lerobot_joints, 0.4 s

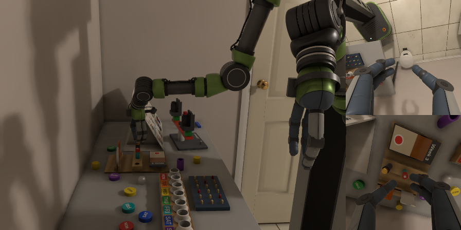R joints 26 10 76 -36 -68 -113, 481 -487 117, -1 0 -100, -9 100 0, 27, tips 0 -22 145, 12 21 146, -12 21 146. L joints 7 0 132 -29 -101 -145, 438 317 366, 0 0 -100, 57 82 0, 36, tips 0 27 146, 12 -26 147, -12 -26 147. Torso joints 803. Base. Camera 862 673 578, -41 -87 -28, -91 42 2
{"right_j1.pos": 26.4, "right_j2.pos": 9.8, "right_j3.pos": 76.5, "right_j4.pos": -36.5, "right_j5.pos": -67.6, "right_j6.pos": -112.8, "right_grip.pos": 21, "right_thumb_x.pos": 0.0, "right_thumb_y.pos": -22.4, "right_thumb_z.pos": 145.4, "right_index_x.pos": 11.5, "right_index_y.pos": 21.2, "right_index_z.pos": 146.2, "right_middle_x.pos": -11.5, "right_middle_y.pos": 21.2, "right_middle_z.pos": 146.2, "left_j1.pos": 7.1, "left_j2.pos": 0.1, "left_j3.pos": 131.8, "left_j4.pos": -29.1, "left_j5.pos": -101.2, "left_j6.pos": -145.5, "left_grip.pos": 29, "left_thumb_x.pos": 0.0, "left_thumb_y.pos": 27.2, "left_thumb_z.pos": 145.5, "left_index_x.pos": 11.5, "left_index_y.pos": -26.0, "left_index_z.pos": 146.8, "left_middle_x.pos": -11.5, "left_middle_y.pos": -26.2, "left_middle_z.pos": 146.8, "t1.pos": 802.8, "forward.pos": 0.0, "left.pos": 0.0, "turn_left.pos": 0.0}

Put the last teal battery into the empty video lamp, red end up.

{"right_j1.pos": 26.4, "right_j2.pos": 10.2, "right_j3.pos": 74.7, "right_j4.pos": -36.8, "right_j5.pos": -66.5, "right_j6.pos": -111.9, "right_grip.pos": 25, "right_thumb_x.pos": 0.0, "right_thumb_y.pos": -24.8, "right_thumb_z.pos": 145.4, "right_index_x.pos": 11.5, "right_index_y.pos": 23.6, "right_index_z.pos": 146.2, "right_middle_x.pos": -11.5, "right_middle_y.pos": 23.9, "right_middle_z.pos": 146.4, "left_j1.pos": 7.1, "left_j2.pos": 0.1, "left_j3.pos": 131.8, "left_j4.pos": -29.1, "left_j5.pos": -101.2, "left_j6.pos": -145.4, "left_grip.pos": 29, "left_thumb_x.pos": 0.0, "left_thumb_y.pos": 26.6, "left_thumb_z.pos": 145.5, "left_index_x.pos": 11.5, "left_index_y.pos": -25.8, "left_index_z.pos": 146.7, "left_middle_x.pos": -11.5, "left_middle_y.pos": -26.2, "left_middle_z.pos": 146.8, "t1.pos": 802.8, "forward.pos": 0.0, "left.pos": 0.1, "turn_left.pos": 0.0}
